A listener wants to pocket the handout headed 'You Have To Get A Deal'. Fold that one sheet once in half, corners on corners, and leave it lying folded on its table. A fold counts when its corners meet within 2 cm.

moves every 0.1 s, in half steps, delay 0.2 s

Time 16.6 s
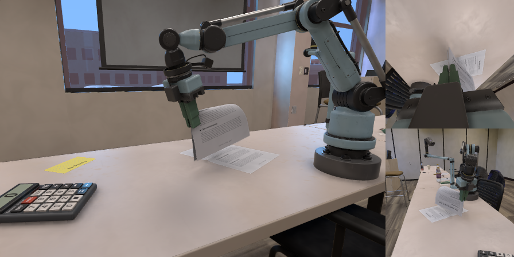C512 R500531397526594523434500575006

R455532441498500505500
R464556457495500509500
R471566473493500509500
R479560481492500508510
R485548487492500508506
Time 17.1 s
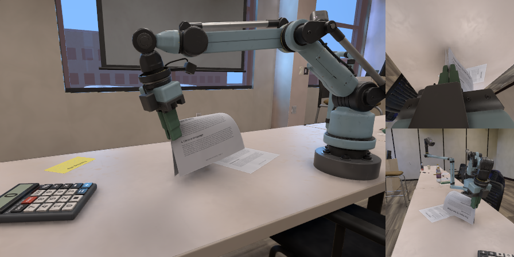C512 R489538382523595521434499575006

R490540491491500510536
R496536495489500514500
R498534501487500515540
R501530502486500517540
R500526500484500518540
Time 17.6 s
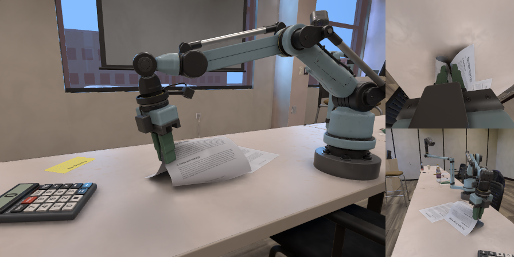C512 R486549380514598513434499575012

R500522500486500517540
R500518500489500514540
R500512500492500508539
R500508500495500504500
R500504500497500503500
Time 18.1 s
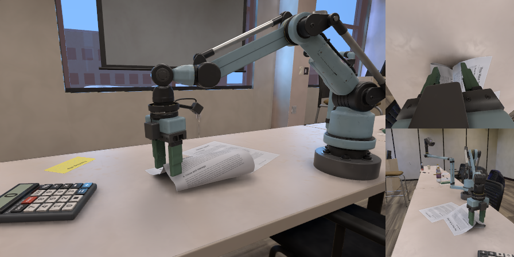C512 R486555380502600502434500575052

R500502500
hold
hold
hold
hold
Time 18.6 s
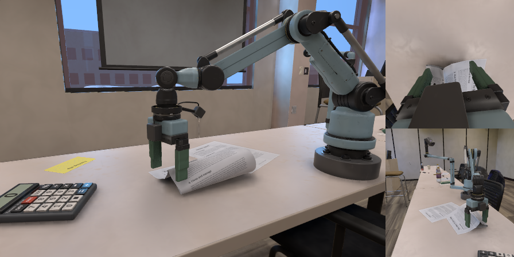C512 R486556380500600500434500575094

hold
R500484500
R505468502499502498497
R521460508496510495500
R539464516491518493492
R555474522487524490500
R563484525484522489488
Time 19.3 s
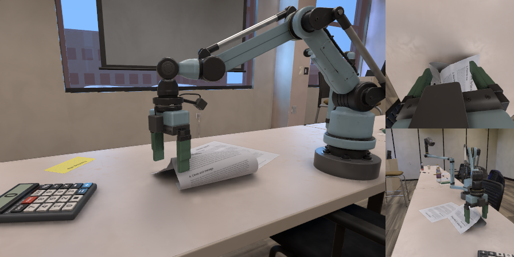C512 R490549381502600497439503579091

R567496530482516488500
R566502530481506486497
R558506527484500487500
R542504521487500490500
R523502512
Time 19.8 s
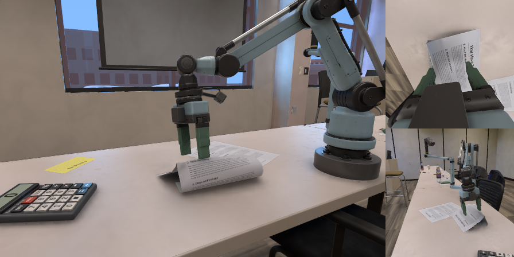C512 R505548388511598483448521583076

hold
hold
hold
hold
hold
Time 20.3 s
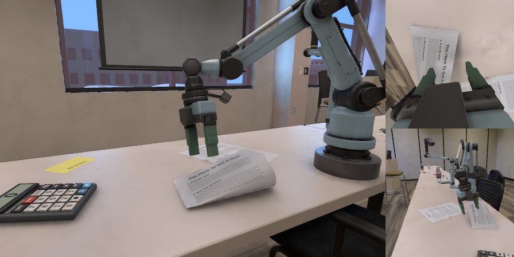C512 R508548390513597480449524583076

hold
hold
hold
hold
hold
